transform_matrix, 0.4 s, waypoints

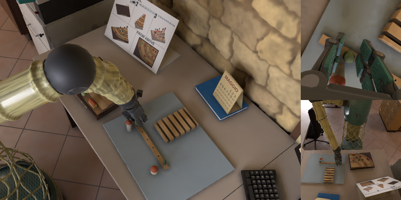R 762 -218 53, 25 6 -97, 26 -97 0, 32. Base. Camera 427 -886 1217, 30 51 -81, 86 -51 0
matrix: 0.933 0.256 0.252 0.762 0.249 -0.967 0.063 -0.218 0.260 0.004 -0.966 0.053; gripper: 0.032
base: 0.000 0.000 0.000

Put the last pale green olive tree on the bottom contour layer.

matrix: 0.933 0.256 0.253 0.763 0.248 -0.967 0.061 -0.219 0.261 0.006 -0.965 0.051; gripper: 0.000
